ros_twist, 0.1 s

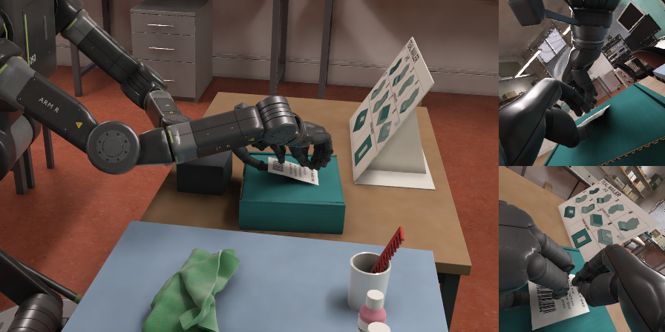R 666 -68 872, 14 26 -95, 58 76 29, 0, tips 13 50 119, 23 48 125, 3 51 126, -12 51 122, -28 53 109. L 596 -71 875, 74 -1 -67, -67 1 -74, 18, tips 15 -30 124, 24 -63 126, 6 -64 125, -10 -40 66, -21 -39 59. Base. Camera 554 -1350 1468, -1 90 -43, 100 2 3

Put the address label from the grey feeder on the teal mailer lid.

right_twist: {linear: {x: 0.001, y: 0.000, z: -0.017}, angular: {x: 0.00, y: 0.00, z: 0.00}}
right_gripper: {position: 0.000}
right_thumb: {thumb_x: -0.006, thumb_y: -0.009, thumb_z: -0.008}
right_index: {index_x: 0.011, index_y: 0.001, index_z: 0.004}
right_middle: {middle_x: 0.000, middle_y: 0.000, middle_z: 0.000}
right_ring: {ring_x: 0.000, ring_y: 0.000, ring_z: 0.000}
right_little: {little_x: 0.000, little_y: 0.000, little_z: 0.000}
left_twist: {linear: {x: 0.000, y: 0.000, z: 0.000}, angular: {x: 0.00, y: 0.00, z: 0.00}}
left_gripper: {position: 0.018}
left_thumb: {thumb_x: 0.000, thumb_y: 0.000, thumb_z: 0.000}
left_index: {index_x: 0.000, index_y: 0.000, index_z: 0.000}
left_middle: {middle_x: 0.000, middle_y: 0.000, middle_z: 0.000}
left_ring: {ring_x: 0.000, ring_y: 0.000, ring_z: 0.000}
left_little: {little_x: 0.000, little_y: 0.000, little_z: 0.000}
cmd_vel: {linear: {x: 0.000, y: 0.000}, angular: {z: 0.00}}
